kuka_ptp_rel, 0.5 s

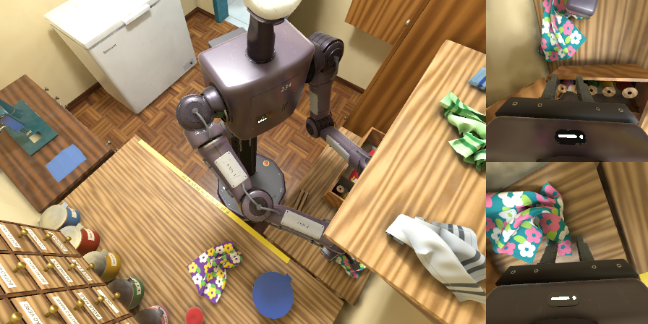R joints 63 -1 -87 40 -52 -28 119, 624 14 865, 33 3 -94, 2 -100 -3, 37. L joints 16 1 -8 100 -10 -97 -64, 569 175 1011, 31 4 -95, -94 -13 -31, 35. Torso joints 860. Base. Camera 479 -291 1879, -37 19 -91, 52 85 -4

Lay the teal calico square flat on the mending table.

R: PTP_REL {A1 -0.53, A2 -0.65, A3 -0.22, A4 -1.53, A5 1.00, A6 0.42, A7 -0.93}
